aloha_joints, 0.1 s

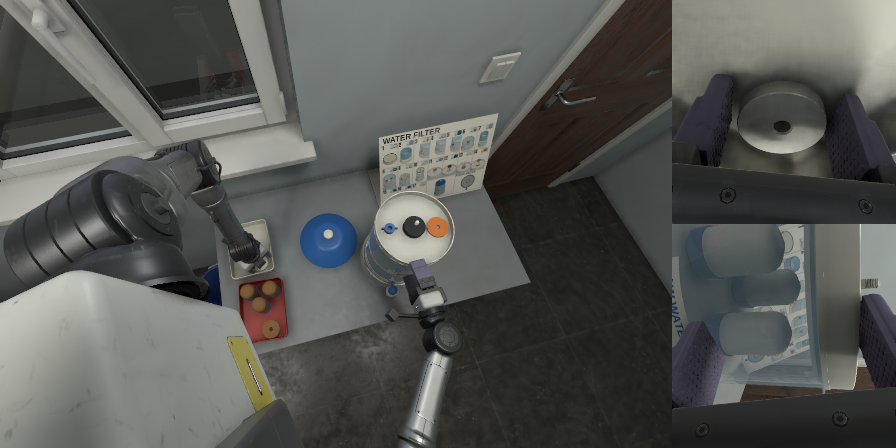R joints 11 5 -37 70 101 -40 -9, 447 82 1056, 27 95 -17, 5 17 98, 94. L joints 10 48 -103 70 0 -21 29, 70 408 798, 1 0 -100, 94 34 1, 66. Torso joints 697. Base. Head 60 69. Camera 188 49 1820, 18 31 -93, 87 -50 0
[0.179, 0.845, -1.806, 1.226, -0.008, -0.370, 0.505, 0.70, 0.199, 0.085, -0.647, 1.222, 1.768, -0.700, -0.153, 1.00, 0.697, 0.000, 0.000, 0.000, 1.051, 1.201]

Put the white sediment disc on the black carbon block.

[0.187, 0.844, -1.819, 1.227, 0.009, -0.374, 0.498, 0.57, 0.198, 0.089, -0.654, 1.222, 1.754, -0.691, -0.145, 1.00, 0.696, 0.000, 0.000, 0.000, 1.049, 1.200]
